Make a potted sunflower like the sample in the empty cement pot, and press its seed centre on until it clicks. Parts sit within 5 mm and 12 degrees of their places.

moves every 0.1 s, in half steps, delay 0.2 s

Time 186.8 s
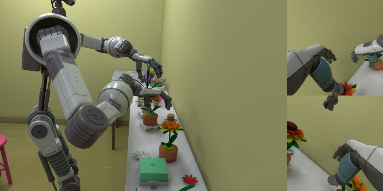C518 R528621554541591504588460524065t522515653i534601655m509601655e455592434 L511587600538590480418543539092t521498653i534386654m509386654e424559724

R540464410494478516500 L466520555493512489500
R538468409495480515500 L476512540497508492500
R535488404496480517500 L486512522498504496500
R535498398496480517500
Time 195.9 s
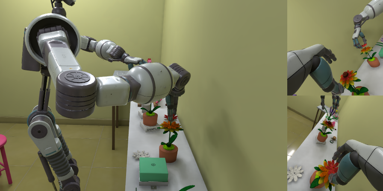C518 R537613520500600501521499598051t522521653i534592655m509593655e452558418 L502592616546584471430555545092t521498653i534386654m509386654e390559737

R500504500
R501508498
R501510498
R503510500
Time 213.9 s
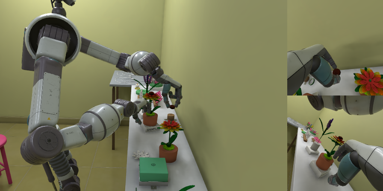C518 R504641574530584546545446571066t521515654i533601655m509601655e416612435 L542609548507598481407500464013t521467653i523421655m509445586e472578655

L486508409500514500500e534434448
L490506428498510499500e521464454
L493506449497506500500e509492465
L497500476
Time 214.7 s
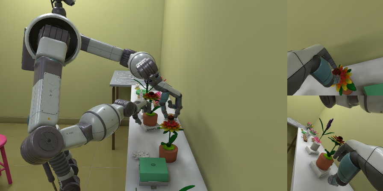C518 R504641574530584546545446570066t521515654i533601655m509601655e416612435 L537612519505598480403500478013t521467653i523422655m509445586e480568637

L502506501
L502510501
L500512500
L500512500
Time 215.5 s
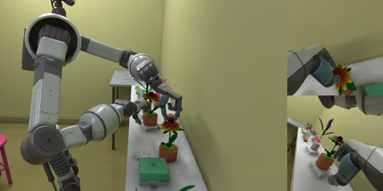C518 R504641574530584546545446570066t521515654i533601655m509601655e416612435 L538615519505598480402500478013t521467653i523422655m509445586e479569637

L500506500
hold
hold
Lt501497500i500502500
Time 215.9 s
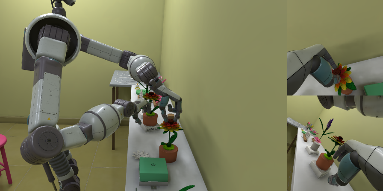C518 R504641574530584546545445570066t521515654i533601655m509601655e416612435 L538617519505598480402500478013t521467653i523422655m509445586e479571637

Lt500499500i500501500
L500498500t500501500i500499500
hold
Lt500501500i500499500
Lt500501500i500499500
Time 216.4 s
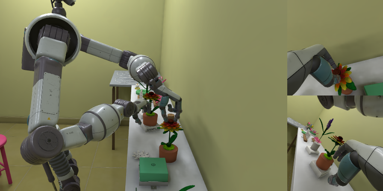C518 R504641574530584546545445570066t521515654i533601655m509601655e416612435 L538617519505598480403500478014t522468653i523421655m509445586e479571637

Lt500503500i499497500
Lt500504500i499496500
Li499494500m500500502
Lt500501500m500501504
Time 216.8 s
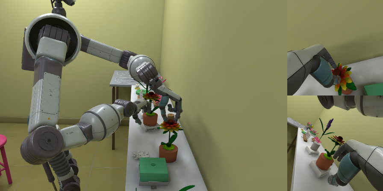C518 R504641574530584546545445570066t521515654i533601655m509601655e416612435 L538617519505598480403500478017t521470653i523419655m509445586e479570637

Lm500501505
Lm500501504
L500498500m500500503
L500490500m500499502
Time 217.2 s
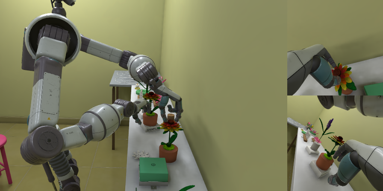C518 R504641574530584546545445570066t521515654i533601655m509601655e416612435 L538617519505598480403500478022t521472653i522414655m509446589e479570637

L500482500
L501478498
L501482498t500499500i500503500m500500501
L500490497509500502500t500496500i501506500
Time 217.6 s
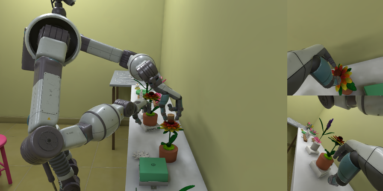C518 R504641574530584546545445570066t521515654i533601655m509601655e416612435 L538614519505598480403500478022t521472653i522413655m509446592e479570637

L498498496517500504500e512472471
L501500493520500507500t500496500i501506500
L501500493522500505500t500497500i501505500
L500502494517500504500t500497500i500505500
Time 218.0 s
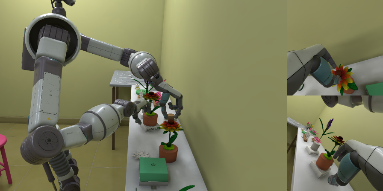C518 R504641575530584546545446571066t521515654i533601655m509601655e416612435 L538613519503599488402500478016t521468653i523418655m509446593e481566634

L501500496513500503500t500496500i500505500
Lt500496500i500505500
L500498500503500500500t500496500i501506500
Lt500496500i501506500
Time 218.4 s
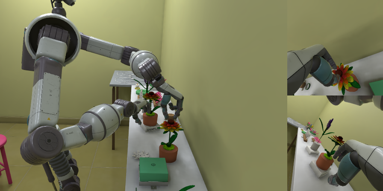C518 R504641574530584546545446570066t521515654i533601655m509601655e416612435 L538613518500600499402500478009t522464653i524424655m509446593e482562626

Lt500496500i501506500
Lt500496500i501506500
Lt499496500
Lt499496500
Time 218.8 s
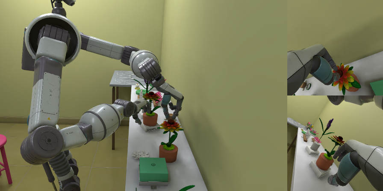C518 R504641574530584546545446570066t521515654i533601655m509601655e416612435 L538613518500600500403500478001t522460653i525431655m509446593e483561625

Lt500496500
Lt500496500i500501500
Lt500496500
Lt500496500
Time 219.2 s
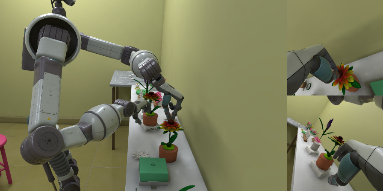C518 R504641574530584546545445570066t521515654i533601655m509601655e416612435 L538613518500600500403500478000t521455653i525435655m509446593e483561625

Lt500495500
Lt500498499i500502499
L500502500t500497499i500503499m500500498
L500506500m500500497
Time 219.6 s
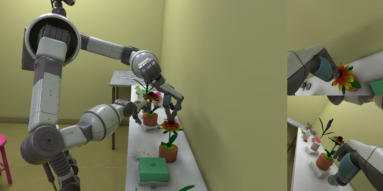C518 R504641574530584546545445570066t521515654i533601655m509601655e416612435 L538613518500600500403500478000t521452654i525435655m509446593e483561626

L500512500
L500514500
L500514500i500501500
L500516500t501495499
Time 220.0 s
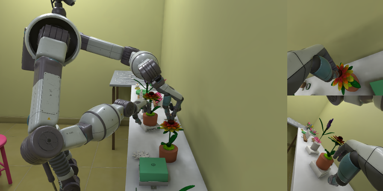C518 R504641574530584546545446570066t521515654i533601655m509601655e416612435 L538615518500600500403500478000t521453654i525437655m509446590e482562625

Lt501491498i501505499
L500514500502500501500t502485495i503515494m500500496
Lt501491497i502511496
Lt501493498i501508497
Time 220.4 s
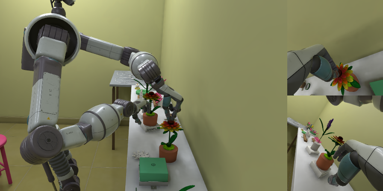C518 R504641574530584546545446571066t521515654i533601655m509601655e416612435 L538615518501600499403500478000t521453654i525436655m509446590e482563625

hold
hold
L500502500
hold
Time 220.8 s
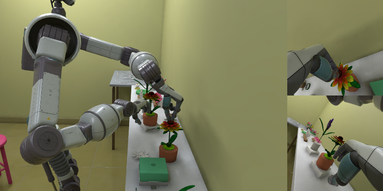C518 R504641574530584546545446571066t521515654i533601655m509601655e416612435 L538615518500600500403500478000t521453654i525437654m509446586e482563625

L502500501
L500492500m500500501
L500468500t501492498i501505499
L499442504m500499500
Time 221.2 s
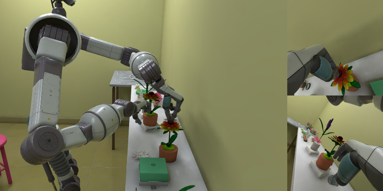C518 R504641574530584546545446570066t521515654i533601655m509601655e416612435 L538615518500600500403500478000t521453653i525437654m509446586e482563625

L498430524500504497500t501501500i499496501m500500501e507456532
L492430549500508494500t500519501i497483502m500500504e509428566
L490432573498512490500t501527501i496469500m500500506e503426595
L487438589498514490500t500528500i497470499e492450611
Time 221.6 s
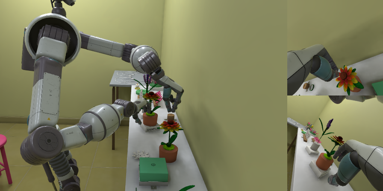C518 R504641574530584546545445570066t521515654i533601655m509601655e416612435 L537603521502600500402502480000t521453653i525434655m509446587e483558628

L483444596498516490500t500516499e482470619
L483446596498518490500e475476621
L483450596496518489500e466478623
L482452598498520487500e456480625
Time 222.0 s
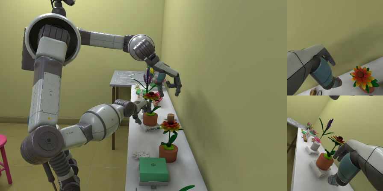C518 R504641574530584546545445570066t521515654i533601655m509601655e416612435 L535590540510599498401510490036t521481654i521403655m509445593e482546650

L479458601499522486500t500501500e443502625
L477464604497522485500
L473472606497522485500
L467480606496524483500
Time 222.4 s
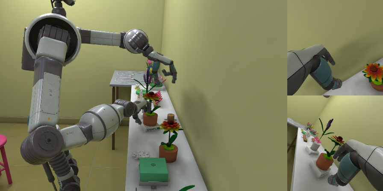C518 R504641574530584546545445570066t521515654i533601655m509601655e416612435 L532581558519598495402519503038t521482653i521402655m509445593e473543676

L460492605496526483500e390512632
L454504603496528480500e375514627
L448520598496526480500e363524617
L442532592496526483500e352532605
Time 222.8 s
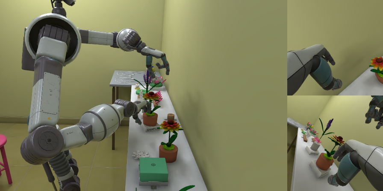C518 R504641574530584546545445570066t521515654i533601655m509601655e416612435 L524576583531594487408534522039t521483653i521402655m509445593e454545704

L439540587496526483500e347530590
L437548583496524483500e344524577
L441550576496520486500
L446544567496518489500
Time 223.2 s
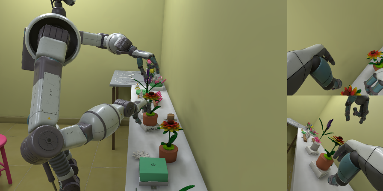C518 R504640574530584546545445570066t521515654i533601655m509601655e416612435 L514581600540589479418545535039t521483653i521402655m509445593e423551727

L457536553498514493500
L469528536498508496500
L486516517500504497500
L498508506500502500500
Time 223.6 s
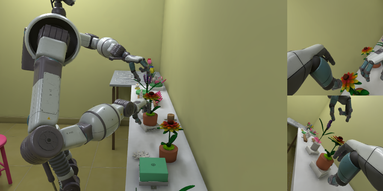C518 R504640575530584546545445570066t521515654i533601655m509601655e416612435 L502590615545585472428553545039t521483653i521402655m509445593e396553737

L503502500
hold
hold
hold
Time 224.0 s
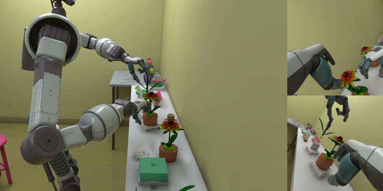C518 R504641574530584546545445570066t521515654i533601655m509601655e416612435 L501591616546584471430554546039t521483653i521402655m509445593e391554738

hold
hold
hold
hold
hold
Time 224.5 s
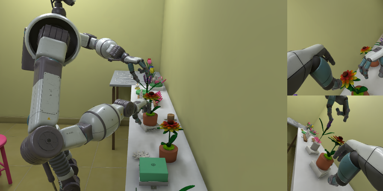C518 R504641574530584546545445570066t521515654i533601655m509601655e416612435 L501591616545584471429554546039t521483653i521402655m509445593e391554738

hold
hold
hold
hold
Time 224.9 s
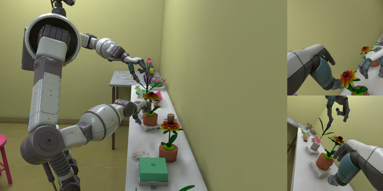C518 R504641574530584546545445570066t521515654i533601655m509601655e416612435 L501591616545584471429554546039t521483653i521402655m509445593e391554738

done
